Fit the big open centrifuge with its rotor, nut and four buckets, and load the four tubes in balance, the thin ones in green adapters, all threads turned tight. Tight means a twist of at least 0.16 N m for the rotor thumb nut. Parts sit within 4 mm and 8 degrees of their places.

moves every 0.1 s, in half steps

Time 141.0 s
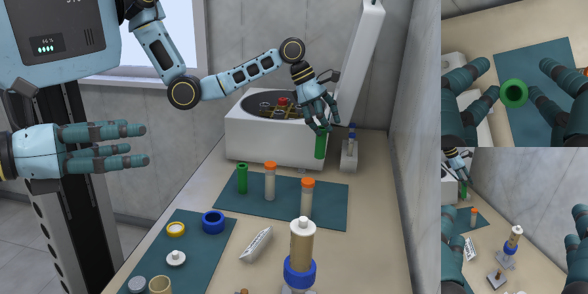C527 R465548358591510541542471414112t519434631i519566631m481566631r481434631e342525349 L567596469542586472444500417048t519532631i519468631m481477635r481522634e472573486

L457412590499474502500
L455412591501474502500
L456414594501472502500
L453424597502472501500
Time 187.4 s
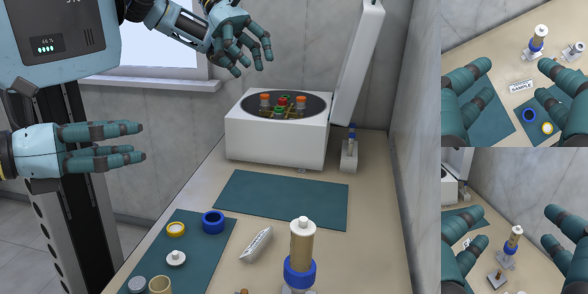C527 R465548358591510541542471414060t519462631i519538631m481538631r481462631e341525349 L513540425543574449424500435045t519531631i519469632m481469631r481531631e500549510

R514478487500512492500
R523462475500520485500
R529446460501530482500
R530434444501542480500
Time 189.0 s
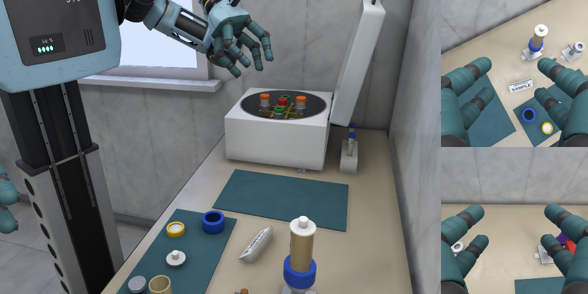C527 R439546308581541459459491409060t519462631i519538631m481538631r481462631e330546364 L513540425543574449424500435045t519531631i519469632m481469631r481531631e500549510

R379546519529496537500e461508537
R393534527525492531500
R412524528520490526500
R433516526515492521500
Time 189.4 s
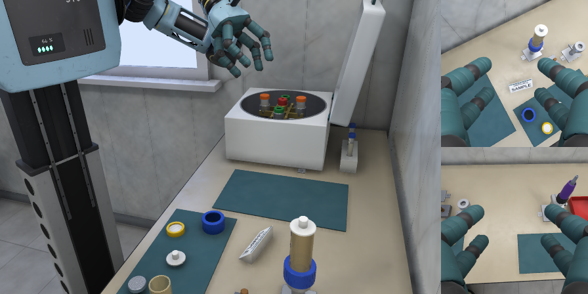C527 R420553312573561470464498407060t519462631i519538631m481538631r481462631e323548371 L513540425543574449424500435045t519531631i519469632m481469631r481531631e500549510

R456508519511494513500
R476502512
R490500508
hold
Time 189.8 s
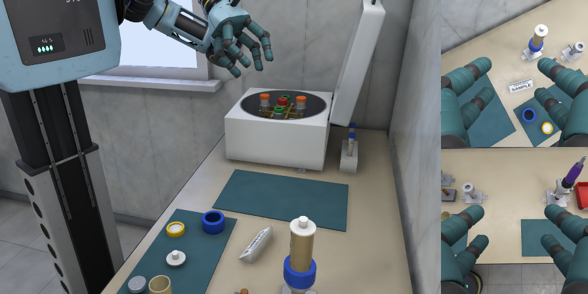C527 R415554314570567475466500406060t519462631i519538631m481538631r481462631e322548372 L513540425543574449424500435045t519531631i519469632m481469631r481531631e500549510

hold
hold
B501501503
B502502510
B504503519
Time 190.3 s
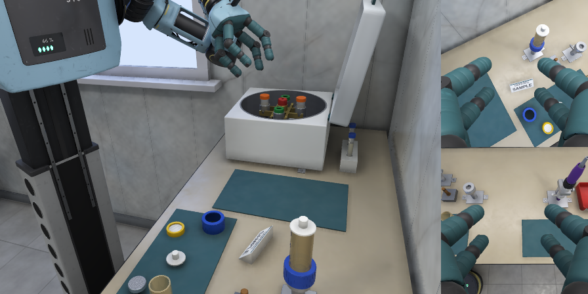C527 R417554314571567476467500406060t519462631i519538631m481538631r481462631e323548371 L514540427544574449425500434045t519531631i519469632m481469631r481531631e500549512

B506505528
B508506535
B510508543
B511509550
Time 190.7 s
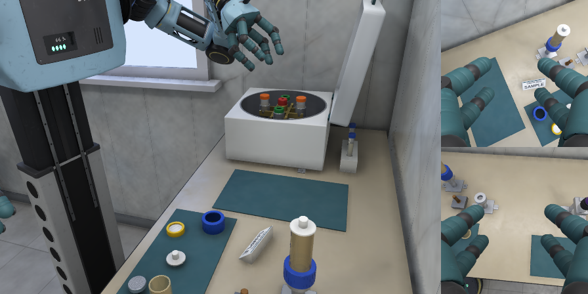C527 R437554318573567483477500403060t519462631i519538631m481538631r481462631e338548365 L522540439549574454432500427045t519531631i519469632m481469631r481531631e499549523

B512510557
B513511563
B515513568
B516514572
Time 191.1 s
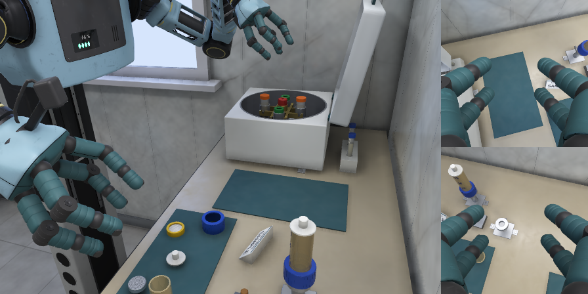C527 R472554329574567497496500400060t519462631i519538631m481538631r481462631e366548357 L533540465557574464447500415045t519531631i519469632m481469631r481531631e495549542

B516514576
B516515579
B517516581
B518516582
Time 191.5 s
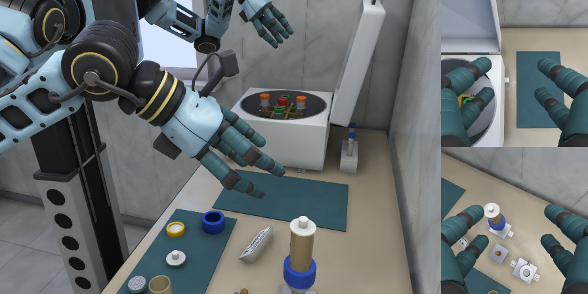C527 R513554353573567515520500402060t519462631i519538631m481538631r481462631e403548355 L539540499563574479468500405045t519531631i519469632m481469631r481531631e484549566

B518515582
B517515581
B516515579
B516514577
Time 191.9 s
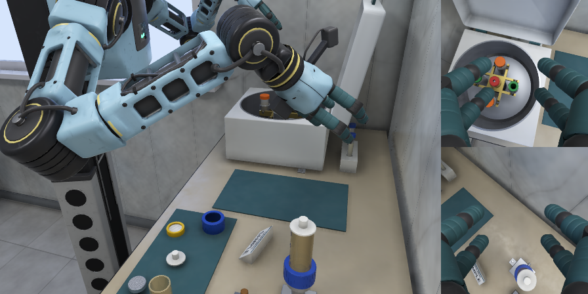C527 R544555382568567530540500409060t519462631i519538631m481538631r481462631e440548362 L538540531566574493489500401045t519531631i519469632m481469631r481531631e467549586

B516514574
B515513569
B514512564
B512511559
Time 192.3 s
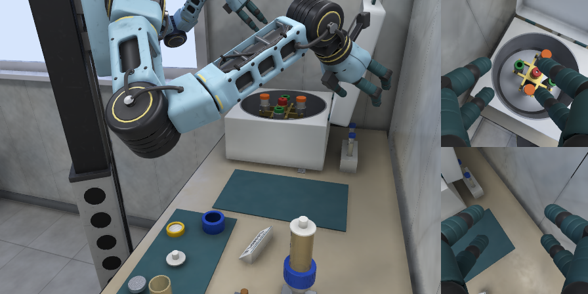C527 R570554423559567546561500421060t519462631i519538631m481538631r481462631e471548375 L529540565566574509514500401045t519531631i519469632m481469631r481531631e449549600

B511510552
B510508545
B508506537
B506505530
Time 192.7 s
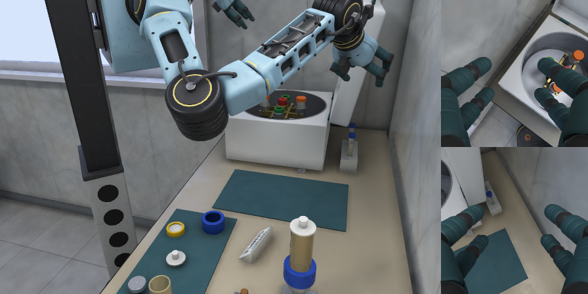C527 R580554449552567554572500430060t519462631i519538631m481538631r481462631e489548387 L519540584564574518528500404045t519531631i519469632m481469631r481531631e436549607

B505504522
B503502513
hold
hold
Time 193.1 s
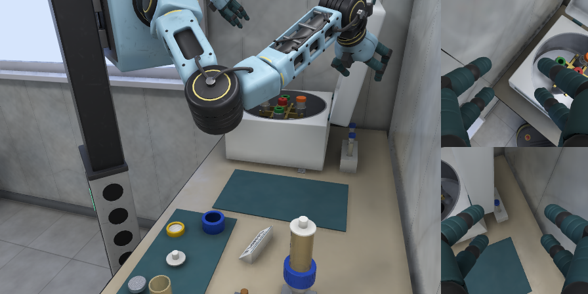C527 R583554457549567556575500434060t519462631i519538631m481538631r481462631e494548391 L516541590564574521532500405045t519531631i519469632m481469631r481531631e431549609

hold
R498502499 L498502499
R498512501e502512501 L498514501e500514500
R498528501e502528501 L498530501e500530500
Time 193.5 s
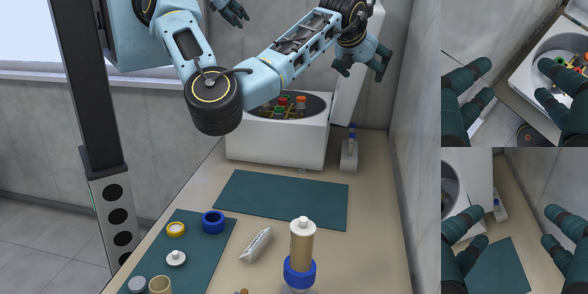C527 R583555456549567556575500434060t519462631i519538631m481538631r481462631e494548391 L516541589564574521532500405045t519531631i519469632m481469631r481531631e432550608

R498544501e500544500 L498544501e500544500
R498556499e499552502 L498556499e496554499
R498560499e498554501 L498560499e494556498
R496556499e500552500 L496558499e496554499
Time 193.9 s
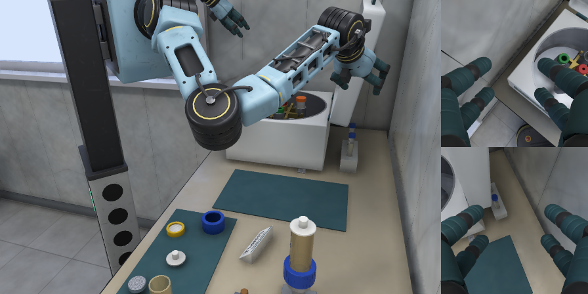C527 R583564456549567556575500434060t519462631i519538631m481538631r481462631e494556392 L516550589564574521532500405045t519531631i519469632m481469631r481531631e431558608

R496552501e500552500 L496552501e498552499
R496550501e502550501 L496550501e500552500
R498550501e502550501 L498550501e500552500
R498550499e502550501 L498552499e500552500
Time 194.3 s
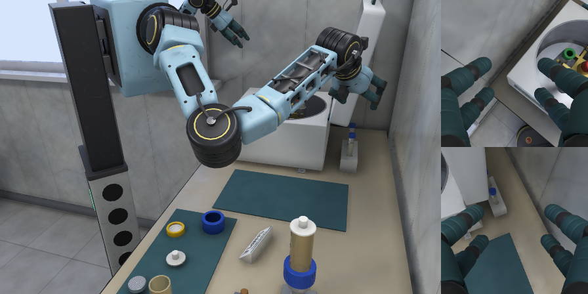C527 R583573456549567556575500434060t519462631i519538631m481538631r481462631e493565392 L516559589564574521532500405045t519531631i519469632m481469631r481531631e430567608

R498550499e502550501 L498550499e500550500
R498548499e502550501 L498548499e502550501
R498548501e502548499 L498548501e502550501
R496548501e502550499 L498548501e502552501
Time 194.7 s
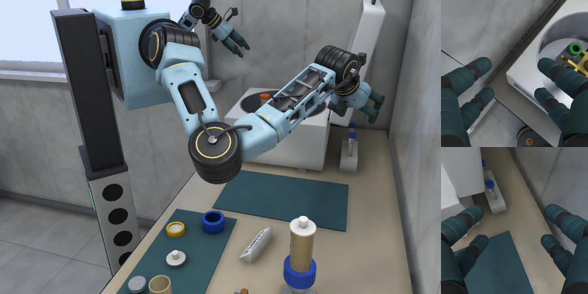C527 R583582456549567556575500434060t519462631i519538631m481538631r481462631e493574392 L516568589564574521532500405045t519531631i519469632m481469631r481531631e430575608

R496548501e502550499 L498550501e502552501
R498542499e504550499 L496544499e506550502
R498532499e506540500 L496532499e510542501
hold
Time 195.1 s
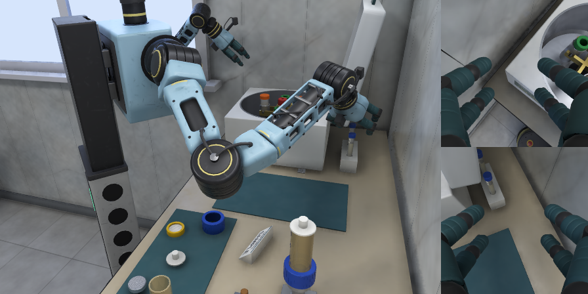C527 R583589456549567556575500434060t519462631i519538631m481538631r481462631e494582391 L516575589564574521532500405045t519531631i519469632m481469631r481531631e431584608

hold
hold
hold
R502522509502492499500t500497500i500503500m500503500r500497500
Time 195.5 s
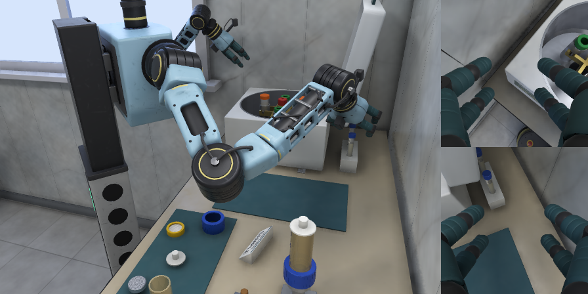C527 R583590456549567556575500434060t519462631i519538631m481538631r481462631e494583391 L516576589564574521532500405045t519531631i519469632m481469631r481531631e432585608

R506546518505484495500
R513576528508474494500
R517594538510468492500
R521606547513464491500
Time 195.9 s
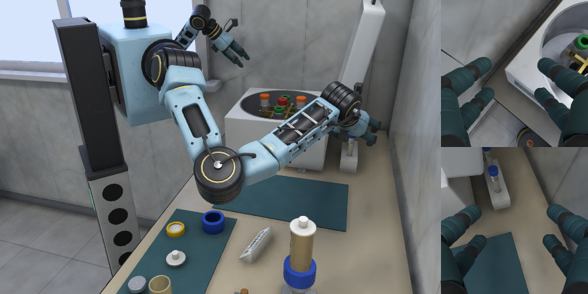C527 R584598460545564563581501442065t519459631i519540631m481540631r481460631e494587394 L516576589564574521532500405045t519531631i519469632m481469631r481531631e432585608

R521608553513464491500
R523606562513466491500
R525604569512468493500
R525598575512470495500
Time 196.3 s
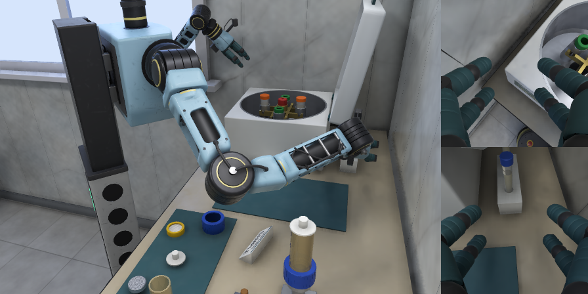C527 R589619471531556577592500462065t519459631i519540631m481540631r481460631e500594403 L516576589564574521532500405045t519531631i519469632m481469631r481531631e432585608

R526590580512470495500
R524576579509474496500
R522564574507480496500
R518550565505484497500
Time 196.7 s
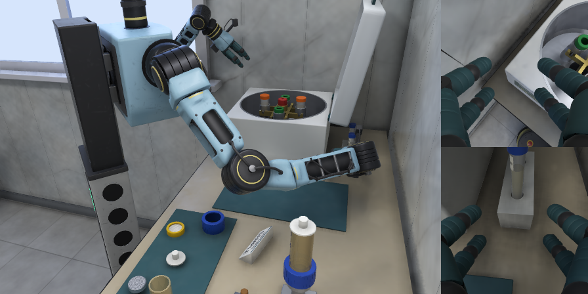C527 R593633484520550584597500477065t519459631i519541631m481541631r481460631e509599417 L516576589564574521532500405045t519531631i519469632m481469631r481531631e432585608

R515540554504488499500
R513530545504490499500 L498500499
R511526538502492499500
R510522534502494499500
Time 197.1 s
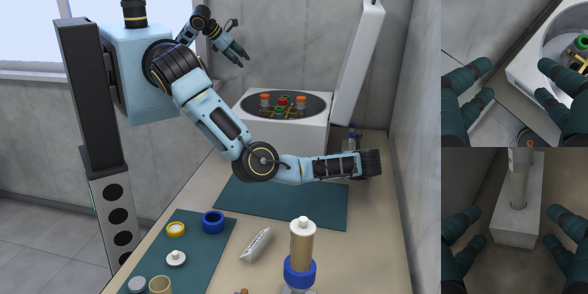C527 R596639492514548587599500484065t519459631i519541631m481541631r481460631e515599428 L516576589564574521532500405045t519531631i519469632m481469631r481531631e432585608

R509518527502496499500
R506510518
hold
hold
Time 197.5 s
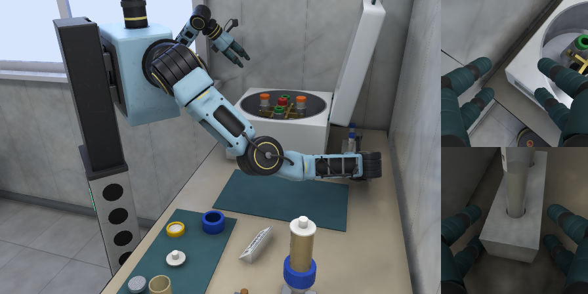C527 R597642496512547588599500486065t519459631i519541631m481541631r481460631e517598432 L516576589564574521532500405045t519531631i519469632m481469631r481531631e432585608

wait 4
R498498501
hold
hold
Rt500512500i500488500m500488500r500512500
hold
